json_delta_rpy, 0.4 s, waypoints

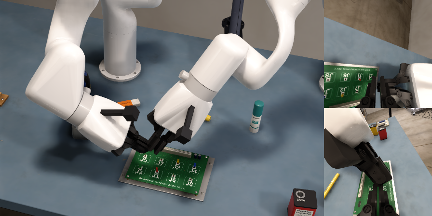R 479 -227 113, -1 82 -58, 95 -17 -26, 4. L 491 -184 137, 29 -51 -81, -1 -85 53, 8. Camera 1351 -144 996, -75 -3 -66, -8 100 4

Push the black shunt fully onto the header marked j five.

{"right": {"position": {"x": 0.1, "y": 0.1, "z": 0.0}, "grip": 0.00}, "left": {"position": {"x": -0.2, "y": -0.2, "z": 0.3}, "grip": 0.00}}
